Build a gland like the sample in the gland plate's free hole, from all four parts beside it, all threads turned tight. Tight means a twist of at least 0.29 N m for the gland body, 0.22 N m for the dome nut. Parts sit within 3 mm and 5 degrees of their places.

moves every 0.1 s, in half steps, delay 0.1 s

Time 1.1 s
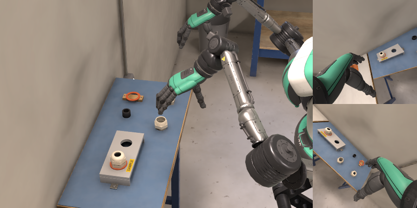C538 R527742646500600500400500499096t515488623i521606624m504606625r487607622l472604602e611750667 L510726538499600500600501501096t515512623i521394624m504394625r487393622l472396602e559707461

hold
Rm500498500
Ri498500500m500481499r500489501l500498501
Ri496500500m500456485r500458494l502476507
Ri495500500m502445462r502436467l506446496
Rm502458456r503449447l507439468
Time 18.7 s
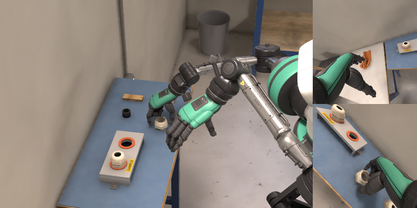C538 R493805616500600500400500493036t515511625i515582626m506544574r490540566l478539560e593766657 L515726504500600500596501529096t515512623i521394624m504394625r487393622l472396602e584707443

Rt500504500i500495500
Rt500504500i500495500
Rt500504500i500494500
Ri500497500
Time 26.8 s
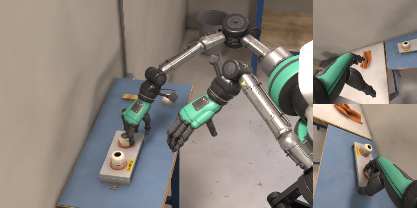C538 R472798584500600500429500429039t514508624i519580626m506543574r490540566l479539559e556728643 L516726503499600500596501529096t515512623i521394624m504394625r487393622l472396602e584707443

R458502551i498506499
R489502558t501500500i498500500
R519500555i498496500
R546498536i497492501
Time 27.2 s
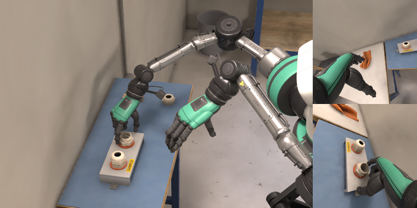C538 R464798592500600500429500430046t515508624i517595624m506543574r490540566l479539559e555730642 L515726504500600500596500529096t515512623i521394624m504394625r487393622l472396602e584707443

R561498508i499488501
R560498477i502487501
R548500447i503491501
R517500435
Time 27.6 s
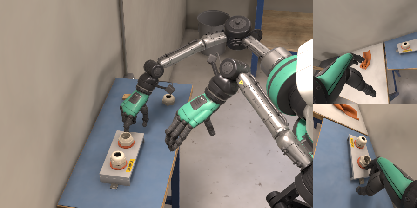C538 R473798597499600500427499431040t515508624i513582625m506543574r490540566l479539559e564734650 L515726505500600500596500529096t515512623i521394624m504394625r487393622l472396602e583707443

R481500436i502504500
R453500458i501508500
R438502490i500514500
R439502524i498516500
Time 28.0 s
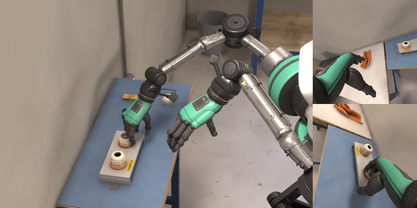C538 R472798584500600500429500429037t515508624i519576625m506543574r490540566l479539559e556729643 L516726503499600500596501529096t515512623i521394624m504394625r487393622l472396602e584707443

R454502552i496509499
R487500561i496501500
R520498557i497497500
R546498536i498493501
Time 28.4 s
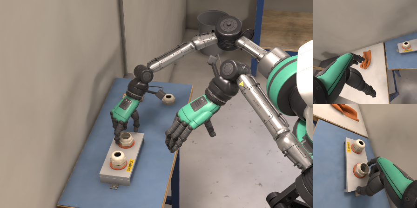C538 R465798593500600500429500430046t515508624i515595624m506543574r490540566l479539559e557731644 L515726504500600500596500529096t515512623i521394624m504394625r487393622l472396602e584707443

R561498506i500490501
R557498475i503490502
R545500446i503493501
R515500434i503501500
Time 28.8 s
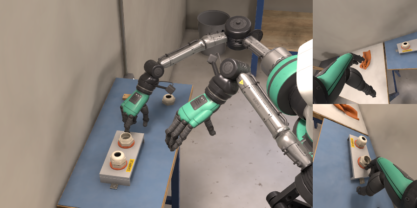C538 R475798596500600499428499431039t515508624i513580626m506543574r490540566l479539559e565735650 L515726505500600500596501529096t515512623i521394624m504394625r487393622l472396602e584707443

R481498436i502505500
R453500458i501509500
R437500488i499513500
R440500522i499514500
